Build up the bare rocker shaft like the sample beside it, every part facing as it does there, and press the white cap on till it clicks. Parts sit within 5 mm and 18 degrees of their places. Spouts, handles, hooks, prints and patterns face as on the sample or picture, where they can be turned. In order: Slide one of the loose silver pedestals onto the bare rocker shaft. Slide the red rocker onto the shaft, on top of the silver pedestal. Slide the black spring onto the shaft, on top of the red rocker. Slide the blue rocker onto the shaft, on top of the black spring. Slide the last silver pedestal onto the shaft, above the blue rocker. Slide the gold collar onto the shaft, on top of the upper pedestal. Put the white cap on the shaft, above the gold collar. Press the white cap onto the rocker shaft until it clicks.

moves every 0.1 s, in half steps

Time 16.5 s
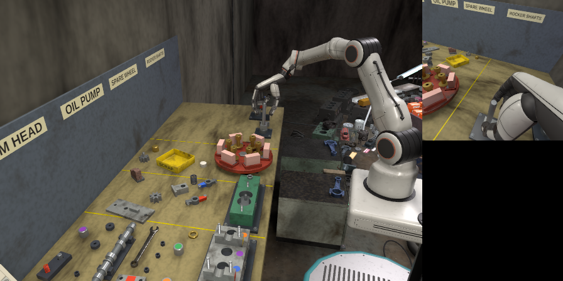C528 R563655619488590459404500528027t521533676i521600678m509562605r486557594l470555584e639573549

R479406456497520500500
R468416442496520502500
R459428431496520502500
R454442421497520500500
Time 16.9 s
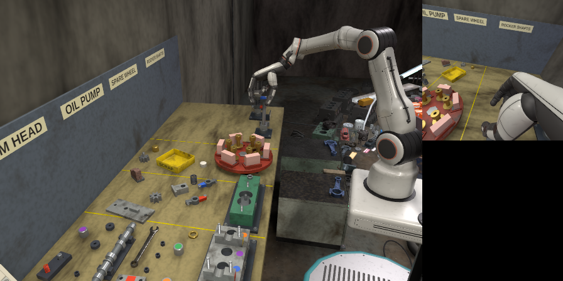C528 R555638606481589459410501543027t521533676i521600678m509562605r486557594l470555584e642563533

R449452418499520502500
R449462415497518503500
R448468413497518503500
R446476412497518503500
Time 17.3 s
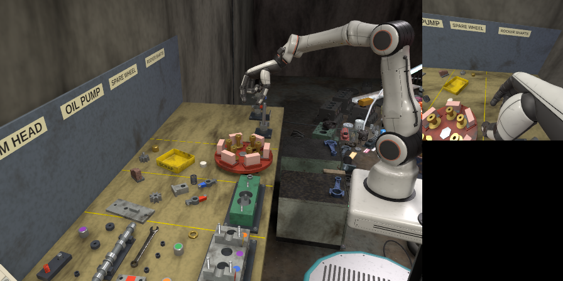C528 R543631588474588461417501556027t521533676i521600678m509562605r486557594l470555584e646556516

R446482409497520503500
R446488409497520503500
R446492409499518502500
R446496409499518502500
